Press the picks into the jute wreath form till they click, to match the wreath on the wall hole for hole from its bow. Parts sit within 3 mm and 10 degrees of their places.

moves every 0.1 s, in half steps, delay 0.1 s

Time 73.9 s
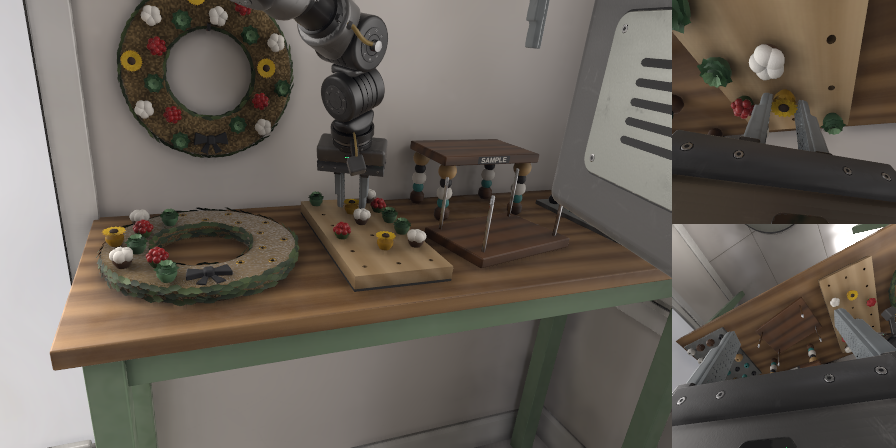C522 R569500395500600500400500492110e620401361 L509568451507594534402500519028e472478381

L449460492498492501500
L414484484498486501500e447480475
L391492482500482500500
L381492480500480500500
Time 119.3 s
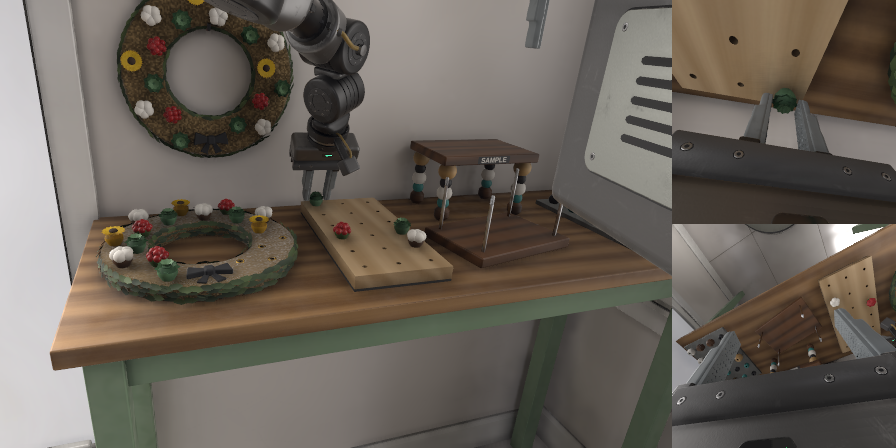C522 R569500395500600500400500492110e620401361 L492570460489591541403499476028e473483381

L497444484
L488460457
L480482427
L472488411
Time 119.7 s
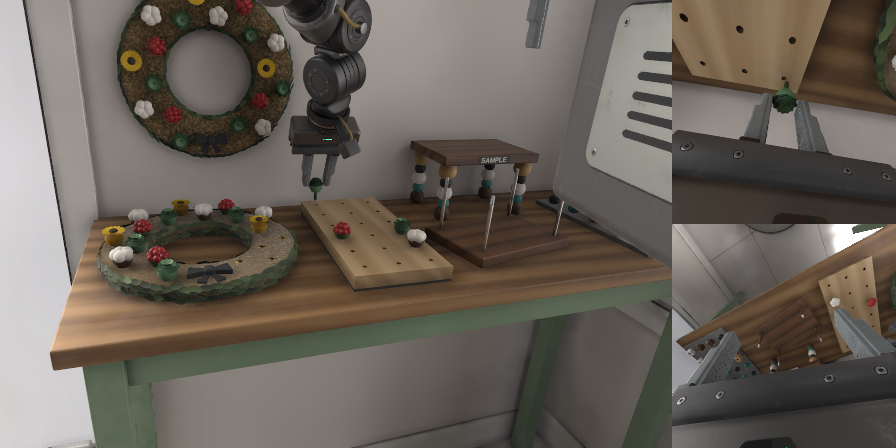C522 R570500395500600500400500492110e620400361 L491563455489590541403499476028e465476378

Re500502500 L469488401499500498500e416482452
L470488399e422480449
L472488398
L473488400
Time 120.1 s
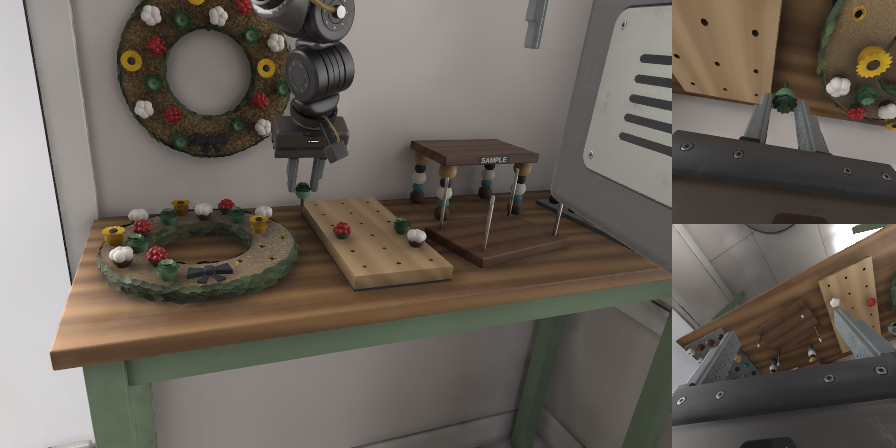C522 R569500395500600500400500492110e620401361 L485560436490590542403500476028e449473368

L474492410
L479494430
L487496455
hold
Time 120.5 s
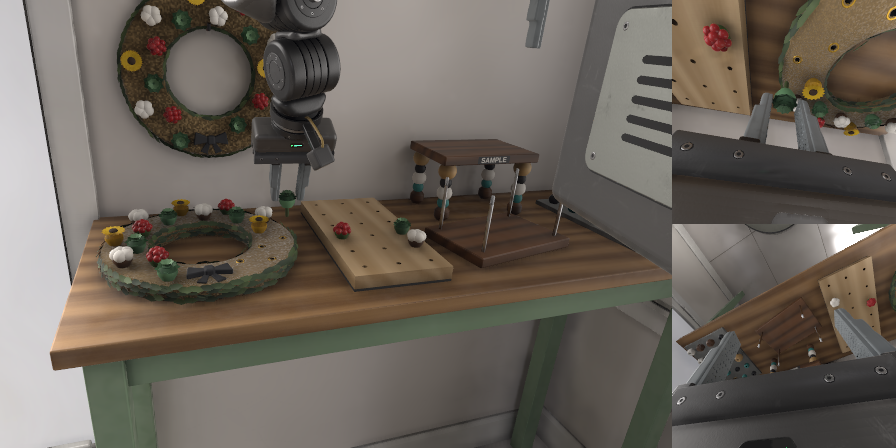C522 R569500395500600500400500492110e620401361 L481559420490590541403500476028e440472360

hold
L500500500
hold
L500504500
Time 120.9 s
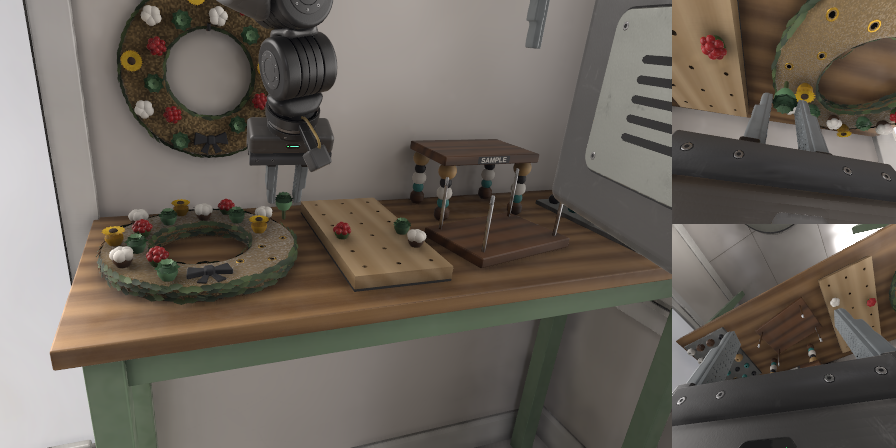C522 R569500395500600500400500492110e620401361 L480559419490591541403500475028e440472360

L499526503
L499548503e504526505
L499554503e503528505
L501546502e504524505
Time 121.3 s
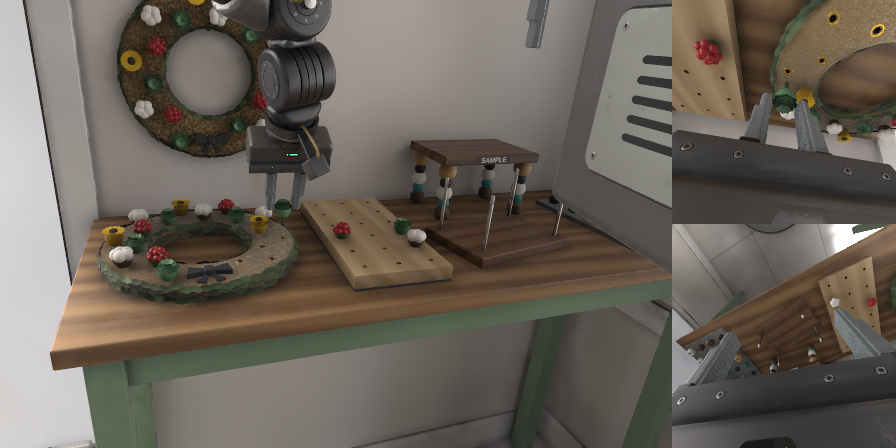C522 R569500395500600500400500492110e620401361 L480564419490591541403500475028e441476360

L500538500
L501534497
L499522498
hold
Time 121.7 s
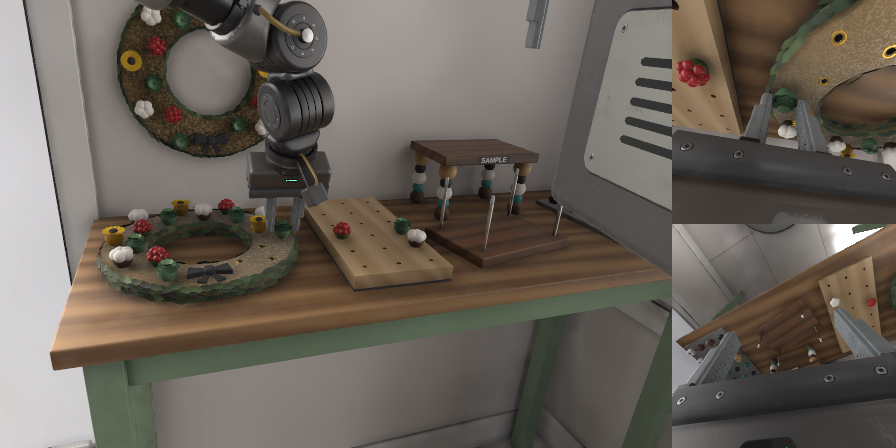C522 R569500395500600500400500492110e620401361 L480571419489590542403500475028e441480361

L500502500
L499492498
L499490498
hold
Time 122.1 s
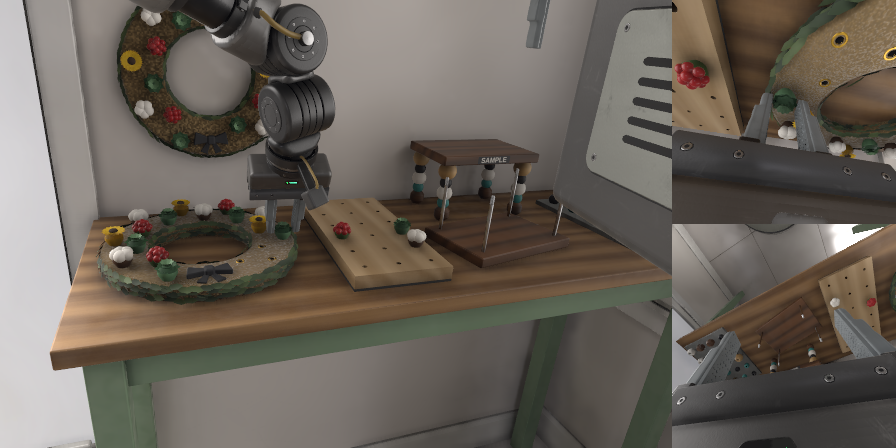C522 R569500395500600500400500492110e620401361 L480571419490591541403500476028e441479361

hold
L500494500
hold
hold
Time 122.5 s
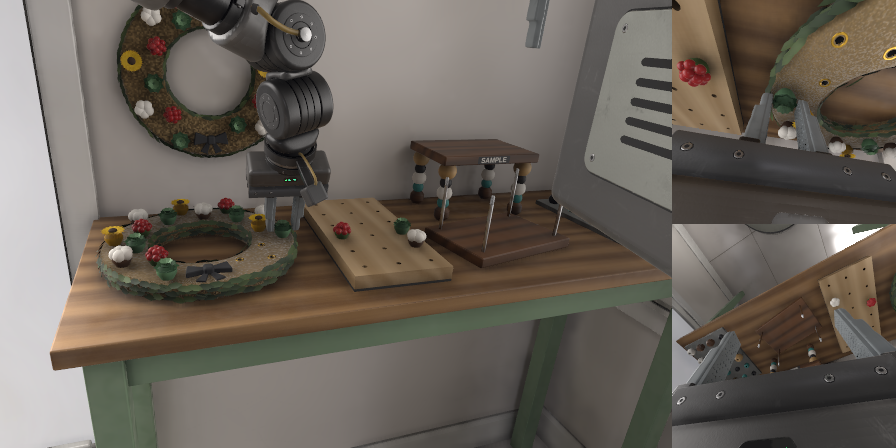C522 R569500395500600500400500492110e620401361 L480570419490591541403501476028e441479360

hold
hold
L501498497
L501502497501500502510
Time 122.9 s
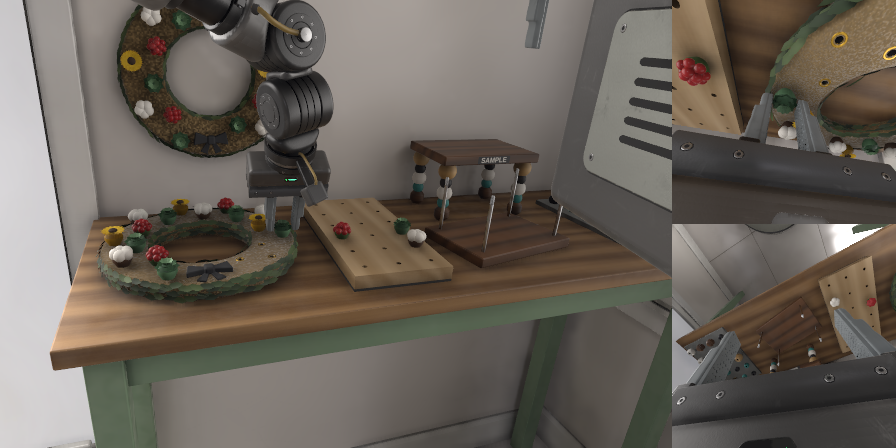C522 R569500395500600500400500492110e620401361 L480570419490591541403501475028e441479360

L500502500501500502508
L500500500
hold
L501496497
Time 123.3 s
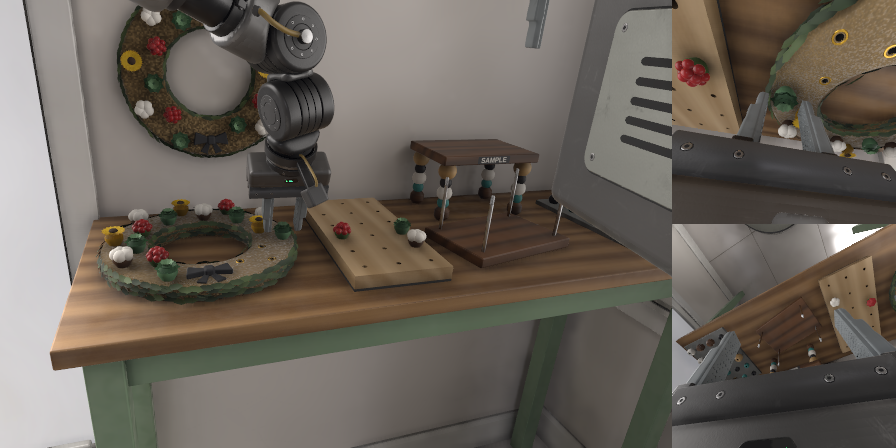C522 R569500395500600500400500492110e620401361 L480570420490590541403500475036e441479361

L499476498
L504456500498502501505
L521460503497508499500
L542482504495516498500e518482518
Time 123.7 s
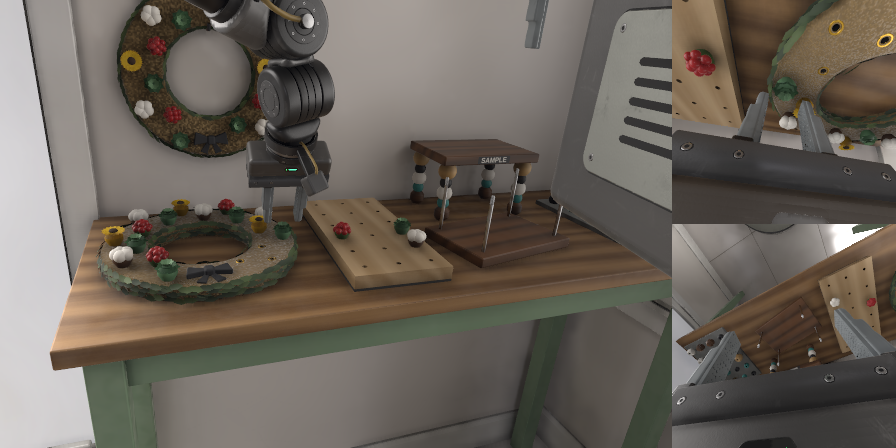C522 R569500395500600500400500492110e620401361 L481564420490591541403500477041e441476361

L561500506493526499500
L571504510491530500500
L577504511491532500500
L573504509493532499500
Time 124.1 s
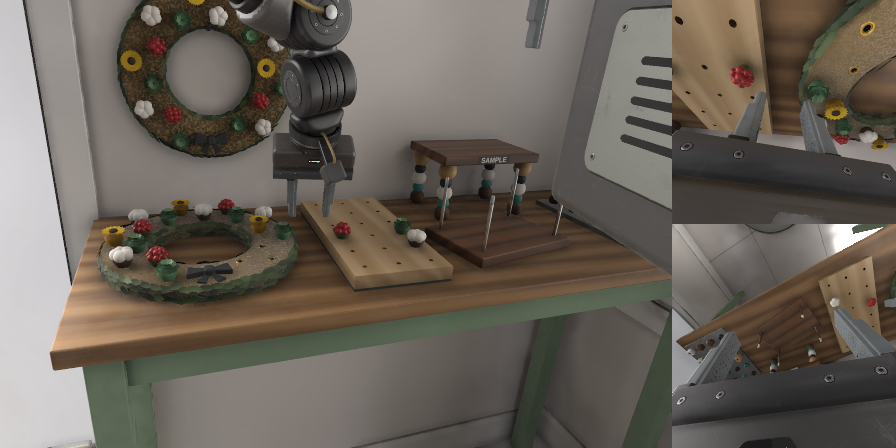C522 R569500395500600500400500492110e620401361 L494565421498593537400500495041e447475366

L561502506494528501500
L544502503496520500500
L525500501
hold
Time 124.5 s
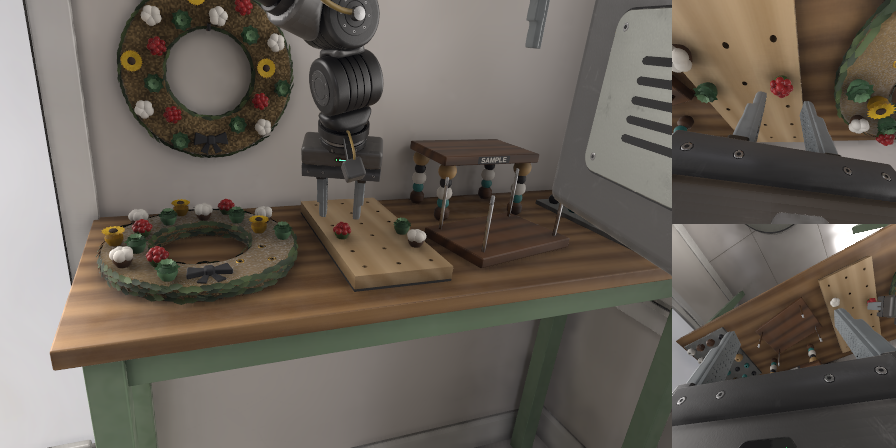C522 R569500395500600500400500492110e620401361 L503565422503594534400500510041e452476370

hold
L500500500
hold
L500510500
L500526500e504510503
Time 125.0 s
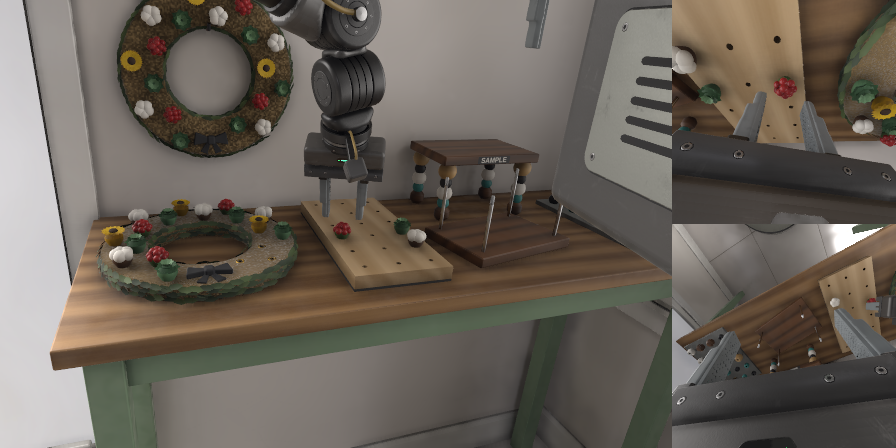C522 R569500395500600500400500492110e620401361 L503566422503594534400500510041e452476370

L500534500
L500528500500502500500
L500516500
hold
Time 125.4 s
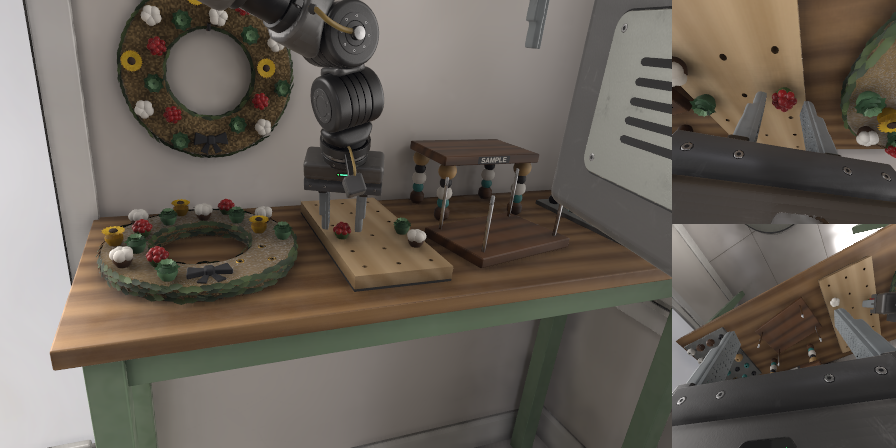C522 R569500395500600500400500492110e620401361 L504571422504594534401500510041e453479371

hold
hold
L500500500500500500478
hold
hold
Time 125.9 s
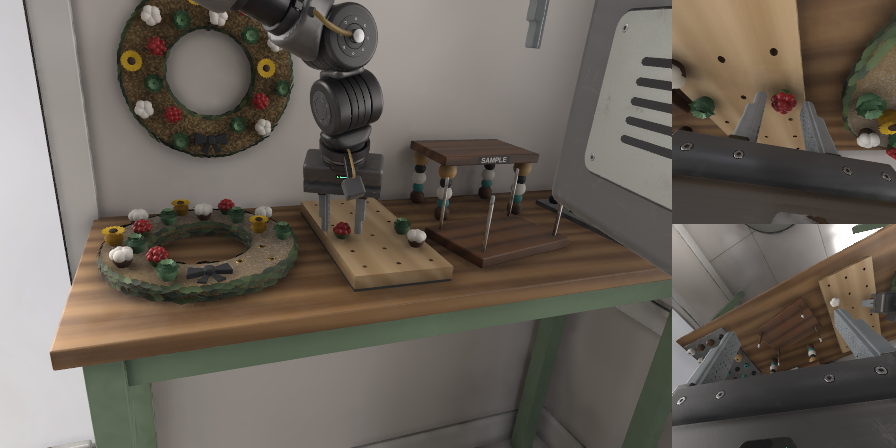C522 R569500395500600500400500492110e620401361 L503571422504594534401500510028e453479371

hold
L502484499
L502456499
L487440495
